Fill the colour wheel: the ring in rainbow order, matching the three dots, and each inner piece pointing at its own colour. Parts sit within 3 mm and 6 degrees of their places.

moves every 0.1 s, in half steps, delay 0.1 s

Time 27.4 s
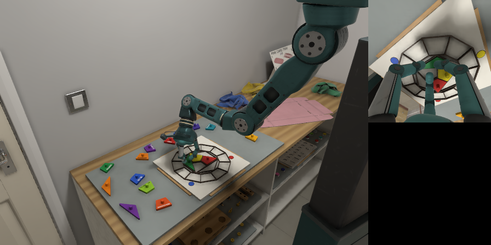C531 R495674467500600501535499594022t500481652i517510652m483510652e551614441

R447490395500466500500
R449496393498464500500
R449500393498464500500
R449504395498464500500
R449508397500464502500
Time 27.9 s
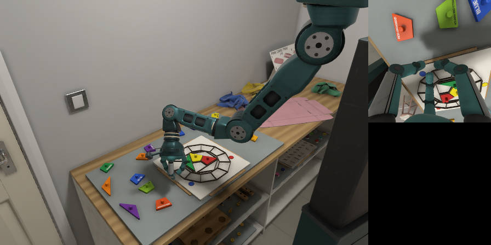C531 R482673439501600501503499600022t500481652i517510652m483510652e543613431

R454514407500468502500
R463518422498474500500
R475522447498484500500
R487520471498492502500
R495514489500496502500
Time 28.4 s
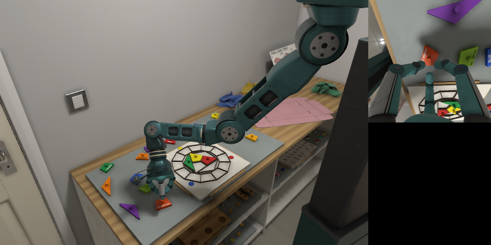C531 R474678421500600501484499599022t500481652i517510652m483510652e534608425

hold
hold
hold
R500514502t500504500i496498500m504498500
R500530502
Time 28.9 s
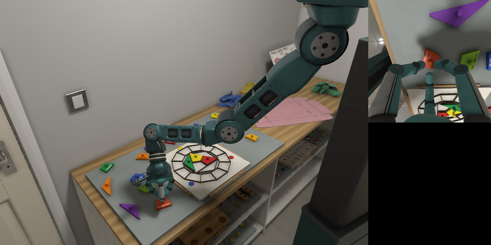C531 R473680421500600501483499599021t500481652i516509652m484509652e534608425

R500534504i496498500m504498500
R500526502t500504501i496498500m504498500
R500516500i496498500m504498500
R500508500t500504500i496498500m504497500
Rt500501499i499499499m502499499
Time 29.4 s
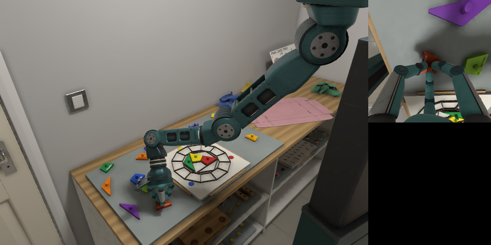C531 R473686422500600501483499599010t500487653i511507653m489507653e531606425

Rt500506497i493496496m507496496
Rt500511495i487493492m513492492
Rt500513493i484491490m516491489
R500498500m516491490
R500492500
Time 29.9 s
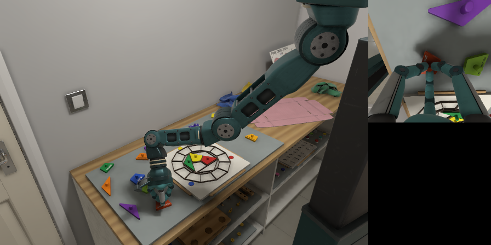C531 R473686422500600501483499599007t500488652i510506652m490506652e531606425

R502482500
R502472500502498500500
R504468504508496503500
R513466515519486508500
R524464528531476513500
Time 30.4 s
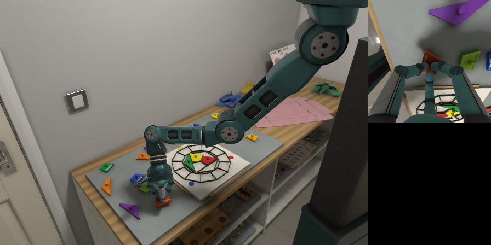C531 R474679423497600507479493597007t500488652i510506652m490506652e536610424

R538470546541466518500
R549480561542458522500
R556488573540450524500
R559492580536448521500
R563492582530446519500
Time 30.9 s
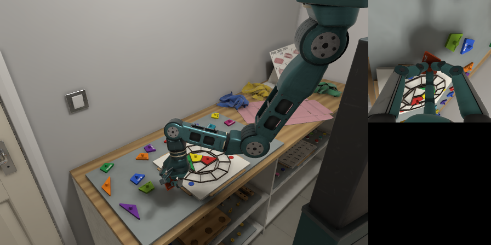C531 R484674438473591532453459578007t500488652i510506652m490506652e553619420

R565492584525444514500
R565494582519442508500
R565496582516444503500
R565496582512444499500
R563496580511444493500
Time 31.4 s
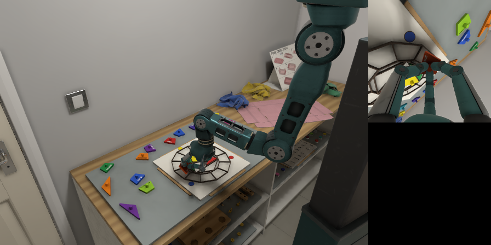C531 R502672462447581525426442534007t500488652i510506652m490506652e575624420

R563498580509444487500
R563500582508444483500
R565500584504442474500
R567500584503442466500
R565502584504444458500
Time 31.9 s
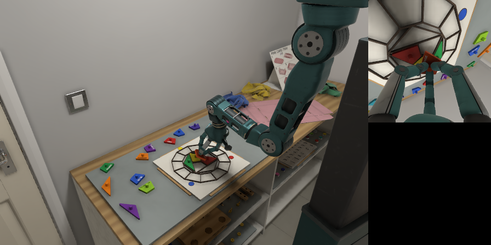C531 R519672482456590503411456489007t500488652i510506652m490506652e571623429

R563506580505446450500
R554512567507454446500
R543520552509462451500
R525526532507476465500
R511528515506488478500
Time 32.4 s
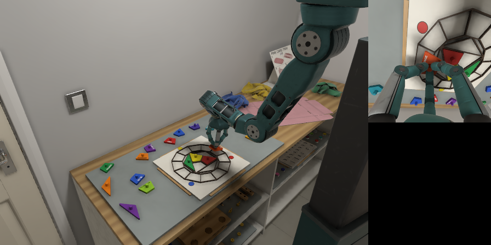C531 R533676498495600497411494454007t500488652i510506652m490506652e563618440

R504518504505494490500
R500508502502498496500
R500500500
hold
hold
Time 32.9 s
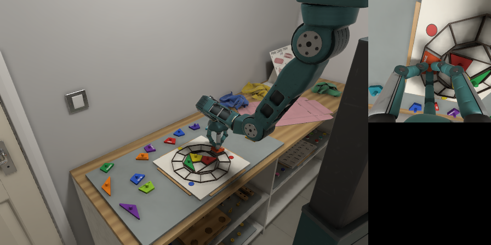C531 R534679498500600499412499452007t500488652i510506652m490506652e562618440

R498508500
R498514500
R498514500
R498512500t500509496i488493493m512494493
R500510500t500503499i496498498m504498498
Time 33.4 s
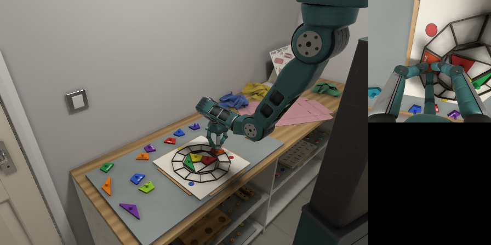C531 R534681498499600499412499452007t500488652i510506652m490506652e561618440

R500510500t500499500i501500500m499500500
R500508500i501501500
Rt500499499i502501500m499501500
Rt500498500i502501500m498501500
Rt500495500i504503500m495503500
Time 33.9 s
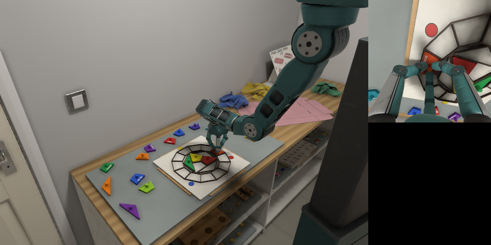C531 R534683498499600499412499452012t500485652i513507652m488507652e561618441

Rt500495500
Ri503502500
Rm498501500
R500488500
R500474502
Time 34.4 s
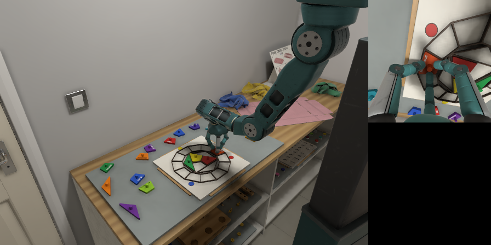C531 R534683498499600499412499452022t500480652i516509652m483510652e561618441

R501460514502494500500
R503450530502490498500
R505436555503482494500
R507422575505476492500
R508416587505472492500
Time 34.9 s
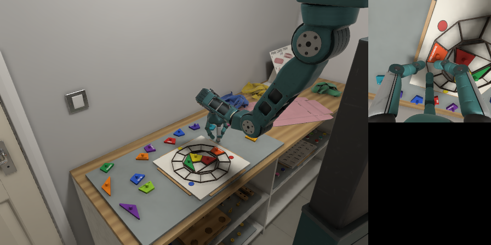C531 R534668509502600502419503442022t500480652i517510652m483510652e559615446

R510414593507472493500
R509416595507470493500
R509416595509468491500
R509416595509468493500
R509418595509468493500
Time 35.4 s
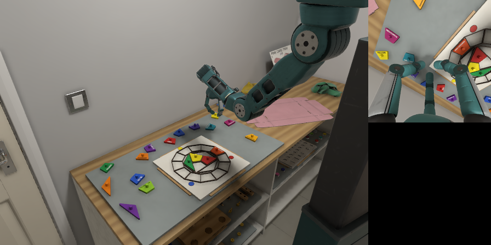C531 R537646533508599509438512423022t500480652i517510652m483510652e555606460

R509418597511470493500
R509418597511470495500
R511418595511468495500
R511420597511468495500
R511420595512468497500
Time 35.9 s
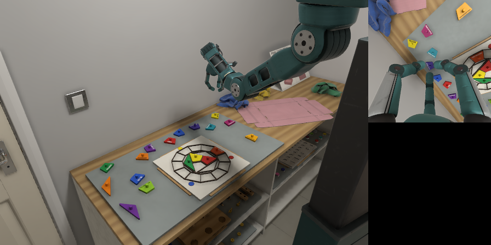C531 R539625559509598520463521410022t500480652i517510652m483510652e555592475

R511420595512468497500
R511422595512468497500
R510424593512470499500
R509432583510474501500
R508444569508478501500
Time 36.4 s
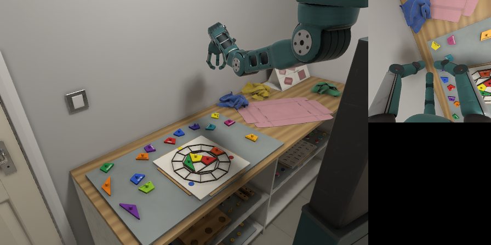C531 R541605583504595530488531406022t500480652i517510652m483510652e558571489

R506460549506484501500
R503474532506490501500
R501488514504494500500
hold
hold
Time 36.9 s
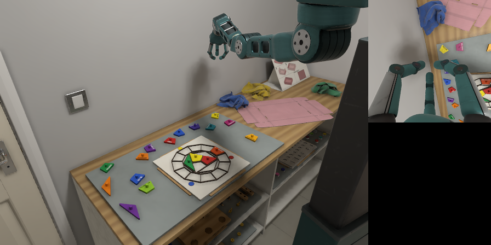C531 R542598591501594534497534406022t500480652i517510652m483510652e560562493

hold
hold
hold
R500504500
R500512500e500508502
R500520500e500518502
